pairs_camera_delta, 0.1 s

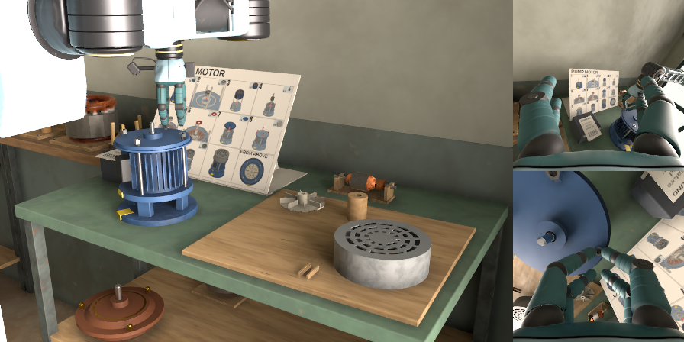R -185 -117 1231, 1 95 32, -5 -32 95, 6, tips 19 -11 131, 19 12 131, -19 11 131, -19 -11 131. L -515 -356 1290, 93 -5 35, 35 -2 -94, 112, tips 19 66 131, 19 -66 131, -19 -66 131, -19 66 131. Base. Camera 472, -1 -95 -32

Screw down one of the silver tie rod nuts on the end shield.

R: position x=+0 y=+2 z=-2 rotation rx=+0.0 ry=+8.1 rz=+2.7 grip=-6 thumb thumb_x=+0 thumb_y=+5 thumb_z=+0 index index_x=+0 index_y=-4 index_z=+0 middle middle_x=+0 middle_y=-4 middle_z=+0 ring ring_x=+0 ring_y=+4 ring_z=+0 | L: position x=+0 y=+0 z=+0 rotation rx=+0.1 ry=+0.0 rz=+0.1 | base forward=+0 left=+0 turn_left=+0.0
